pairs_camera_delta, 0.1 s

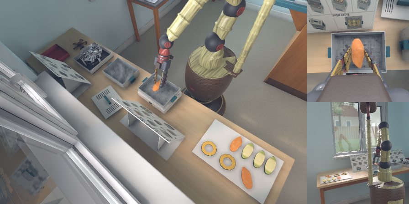R 34 -127 1100, -14 74 66, -75 -51 42, 46. Base. Camera 1780, -11 -50 -86

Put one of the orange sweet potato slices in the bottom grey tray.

position x=-40 y=-25 z=+27 rotation rx=+0.8 ry=-0.2 rz=+1.1 grip=-2 | base forward=+0 left=+0 turn_left=+0.0
